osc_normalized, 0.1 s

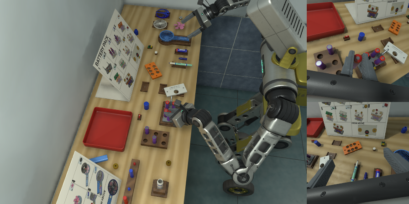R 458 -300 231, 76 30 -57, 37 -93 0, 110. L 482 189 160, 65 -44 -62, -56 -83 0, 17. Base. Camera 428 860 1224, 10 -55 -83, -99 -17 -1

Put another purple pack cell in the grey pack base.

[0.000, 0.000, 0.000, 0.000, 0.000, 0.000, -1.00, -0.021, -0.101, -0.014, 0.002, 0.000, -0.034, 0.83, 0.000, 0.000, 0.000]
